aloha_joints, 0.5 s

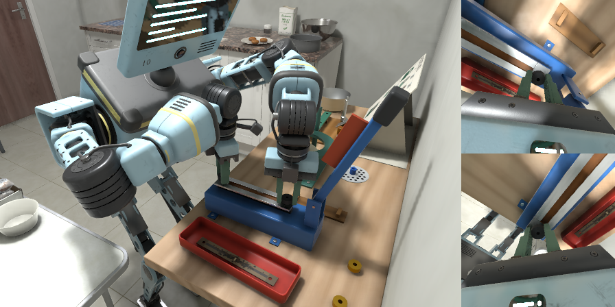R joints 133 19 -78 112 -76 100 -147, 403 -32 950, 0 0 -100, 88 -48 0, 25. L joints 152 3 -115 67 -55 82 -4, 578 4 950, 0 -1 -100, 86 51 0, 25. Torso joints 303. Base. Camera 874 -506 1434, -58 62 -53, 74 68 -1
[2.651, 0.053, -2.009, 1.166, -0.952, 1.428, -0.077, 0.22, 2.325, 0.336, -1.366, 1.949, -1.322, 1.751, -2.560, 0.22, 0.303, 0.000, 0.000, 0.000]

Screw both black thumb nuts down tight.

[2.565, 0.082, -1.862, 1.167, -1.101, 1.510, -1.080, 0.16, 2.406, 0.346, -1.458, 1.952, -1.280, 1.668, -1.524, 0.16, 0.304, 0.000, 0.000, 0.000]
